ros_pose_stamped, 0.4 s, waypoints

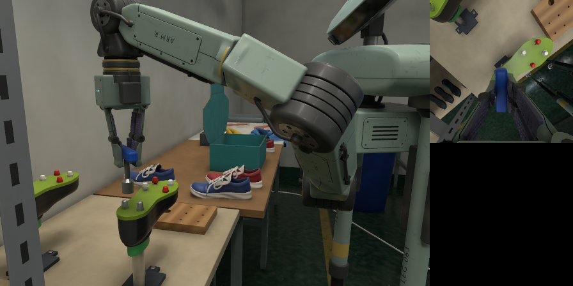R 657 69 270, 0 0 -100, -89 -46 0, 16. Camera 568 680 420, -12 -97 -21, -99 12 0
pose: {position: {x: 0.6571, y: 0.0688, z: 0.2699}, orientation: {x: 0.853, y: -0.522, z: 0.002, w: 0.000}}
gripper: {position: 0.0165}

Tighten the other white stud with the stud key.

pose: {position: {x: 0.6361, y: 0.0040, z: 0.2706}, orientation: {x: 0.900, y: -0.436, z: 0.002, w: -0.002}}
gripper: {position: 0.0003}
